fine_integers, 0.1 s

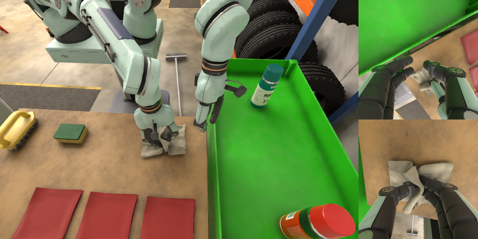R 571 340 823, -1 7 -100, 14 -99 -7, 0, tips 0 -9 177, 15 8 178, -15 8 178. L 550 484 913, 14 0 -99, 91 -41 13, 23, tips 0 23 177, 15 -22 178, -15 -22 178. Camera 872 433 1345, -60 -6 -80, -8 100 -2
57095,34048,82344,-30606,-2105,83,0,0,-876,17679,1517,819,17755,-1517,763,17798,55046,48391,91315,25640,16682,1781,2255,0,2328,17684,1517,-2179,17816,-1517,-2175,17829

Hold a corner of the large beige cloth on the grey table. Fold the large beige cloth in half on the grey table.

57107,34085,83121,-30493,-2100,16,0,0,2052,15929,1517,-1323,16690,-1517,-1503,16639,55055,48402,91302,25641,16682,1779,2257,0,2279,17703,1517,-2139,17832,-1517,-2139,17818
